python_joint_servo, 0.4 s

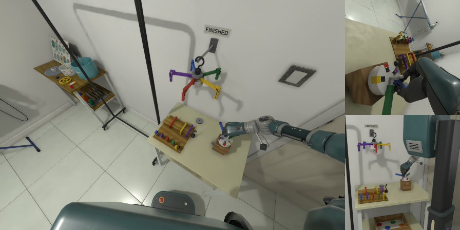R joints 80 60 -123 77 -21 42 43, 509 -279 136, 33 12 -94, -17 98 6, 2, tips 14 35 124, 16 59 125, 7 45 63, -10 43 56, -22 42 51. Torso joints 840. Base. Camera 126 4 788, 60 8 -80, 13 -99 0
arm.servo_j([1.396, 1.044, -2.153, 1.350, -0.365, 0.735, 0.751])
arm.gripper.move(0.002)
arm.move_thumb(0.014, 0.035, 0.124)
arm.move_index(0.016, 0.059, 0.125)
arm.move_middle(0.007, 0.045, 0.063)
arm.move_ring(-0.010, 0.043, 0.056)
arm.move_little(-0.022, 0.042, 0.051)
torso.move(0.840)
base.move(0.000, 0.000, 0.000)

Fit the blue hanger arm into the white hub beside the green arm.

arm.servo_j([1.399, 1.045, -2.155, 1.353, -0.366, 0.736, 0.753])
arm.gripper.move(0.008)
arm.move_thumb(0.016, 0.031, 0.123)
arm.move_index(0.016, 0.062, 0.125)
arm.move_ring(-0.011, 0.042, 0.057)
arm.move_little(-0.022, 0.042, 0.050)
